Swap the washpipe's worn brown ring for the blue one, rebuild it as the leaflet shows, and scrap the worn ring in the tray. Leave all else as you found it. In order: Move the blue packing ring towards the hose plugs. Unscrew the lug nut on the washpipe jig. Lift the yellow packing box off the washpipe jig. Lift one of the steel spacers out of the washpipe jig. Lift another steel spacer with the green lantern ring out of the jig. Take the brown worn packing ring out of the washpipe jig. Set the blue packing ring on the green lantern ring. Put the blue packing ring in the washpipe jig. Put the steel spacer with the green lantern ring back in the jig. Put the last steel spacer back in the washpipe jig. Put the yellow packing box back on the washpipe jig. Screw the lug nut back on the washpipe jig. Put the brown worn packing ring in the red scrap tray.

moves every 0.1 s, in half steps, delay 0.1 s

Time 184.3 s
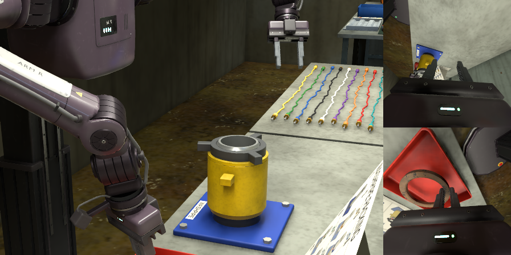C517 R481634474520597517437500577013e408524443 L568576634499582443600500499050e496518689

R498534499
R497522501500500500515e520504497
Re513498498
R498500499
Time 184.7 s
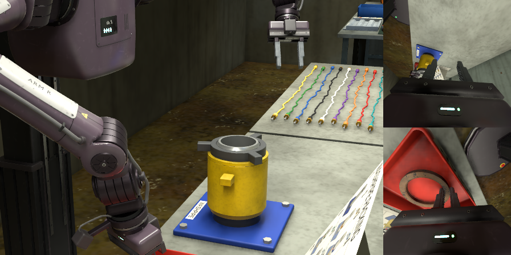C517 R481642474520597517437499577013e413526442 L568576633499582443600500499050e496518689

hold
hold
hold
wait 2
R498482499
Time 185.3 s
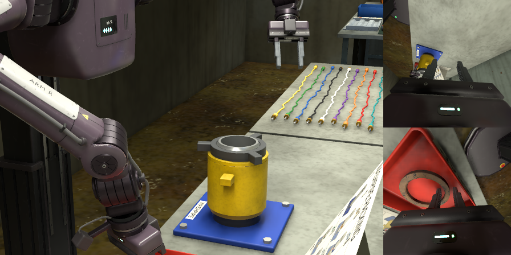C517 R481642474520597517437499578028e413526442 L568576634499582443600500499050e496518689

R498466499
R498458499
R497452501500500500532
R497438501
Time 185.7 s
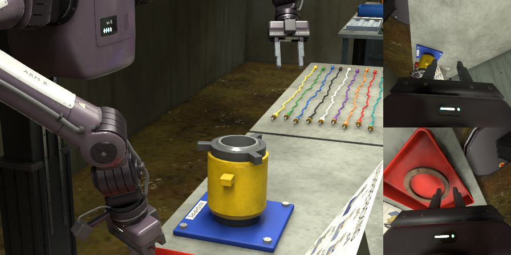C517 R481636473520597517437500578028e410524443 L568576634499582443600500499050e496518689

R498424499
R498412499
R498408499
R497414501
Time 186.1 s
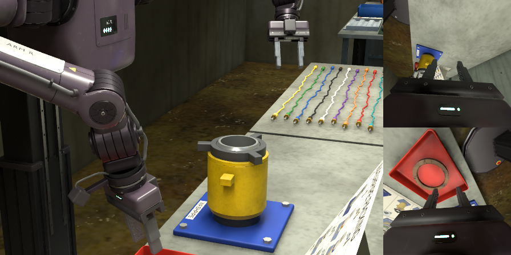C517 R481620473520596517437500578052e401521445 L568576634499582443600500499050e496518689

R497422501
R500442500
R500462500
R498482499
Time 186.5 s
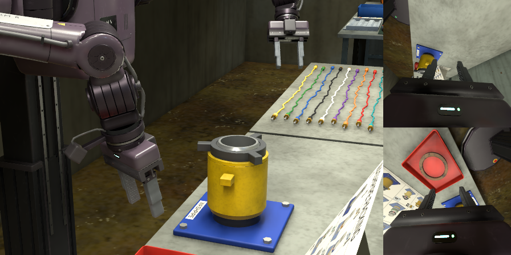C517 R481604474520596517437500578060e396519446 L568576634499582443600500499050e496518689

hold
hold
hold
hold
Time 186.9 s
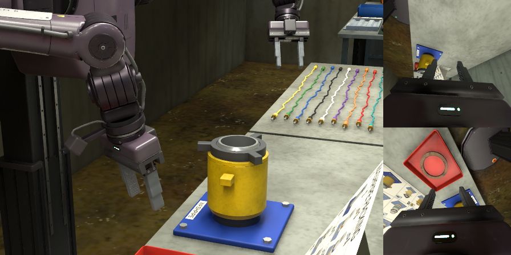C517 R481601473520597517437500578060e396519446 L568576634499582443600500499050e496518689

hold
hold
hold
hold
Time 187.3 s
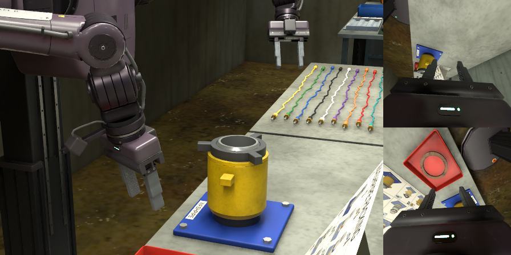C517 R481601473520597517437499578060e396519446 L568576634499582443600500499050e496518689

hold
